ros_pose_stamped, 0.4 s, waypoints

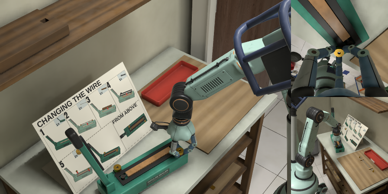R 345 175 83, 1 1 -100, 13 -99 -1, 20, tips 0 -19 146, 15 9 146, -16 8 146. Base. Camera -242 953 1214, 51 -54 -67, -75 -66 -4
pose: {position: {x: 0.3453, y: 0.1755, z: 0.0830}, orientation: {x: -0.998, y: -0.067, z: -0.005, w: 0.006}}
gripper: {position: 0.0204}
thumb: {thumb_x: 0.0000, thumb_y: -0.0194, thumb_z: 0.1461}
index: {index_x: 0.0151, index_y: 0.0089, index_z: 0.1463}
middle: {middle_x: -0.0160, middle_y: 0.0077, middle_z: 0.1459}
base: {forward: 0.0000, left: 0.0000, turn_left: 0.000}

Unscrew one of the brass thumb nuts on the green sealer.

pose: {position: {x: 0.3460, y: 0.1756, z: 0.0833}, orientation: {x: -0.887, y: -0.462, z: -0.007, w: 0.006}}
gripper: {position: 0.0064}
thumb: {thumb_x: 0.0000, thumb_y: -0.0123, thumb_z: 0.1430}
index: {index_x: 0.0085, index_y: -0.0006, index_z: 0.1415}
middle: {middle_x: -0.0060, middle_y: 0.0086, middle_z: 0.1428}
base: {forward: -0.0001, left: 0.0002, turn_left: 0.000}
